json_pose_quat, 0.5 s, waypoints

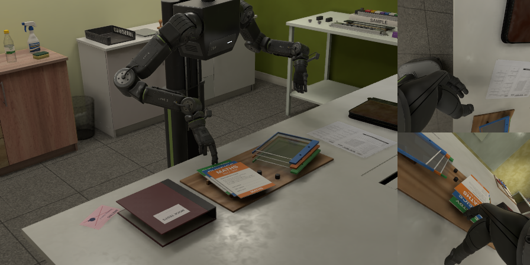R 345 -401 40, -4 2 -100, 94 -33 -5, 81, tips 13 -11 103, 20 89 104, 5 88 105, -8 34 56, -18 33 50. L 397 264 137, 56 -80 -21, 12 -17 98, 22, tips 13 -22 105, 18 -56 105, 3 -56 105, -10 -57 102, -23 -59 92. Base. Camera 1431 -1763 920, -58 70 -41, 78 63 -3
{"right": {"position": [0.345, -0.401, 0.040], "rotation": [0.020, -0.817, -0.576, 0.012], "gripper": 0.081, "thumb": [0.013, -0.011, 0.103], "index": [0.020, 0.089, 0.104], "middle": [0.005, 0.088, 0.105], "ring": [-0.008, 0.034, 0.056], "little": [-0.018, 0.033, 0.050]}, "left": {"position": [0.397, 0.264, 0.137], "rotation": [0.600, 0.742, 0.234, 0.189], "gripper": 0.022, "thumb": [0.013, -0.022, 0.105], "index": [0.018, -0.056, 0.105], "middle": [0.003, -0.056, 0.105], "ring": [-0.010, -0.057, 0.102], "little": [-0.023, -0.059, 0.092]}, "base": [0.000, 0.000, 0.000]}

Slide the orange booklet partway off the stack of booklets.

{"right": {"position": [0.360, -0.406, 0.040], "thumb": [0.013, -0.010, 0.103], "middle": [0.005, 0.092, 0.105], "ring": [-0.009, 0.033, 0.056], "little": [-0.017, 0.033, 0.051]}, "left": {"position": [0.398, 0.264, 0.137], "index": [0.018, -0.057, 0.105], "ring": [-0.010, -0.058, 0.102]}}
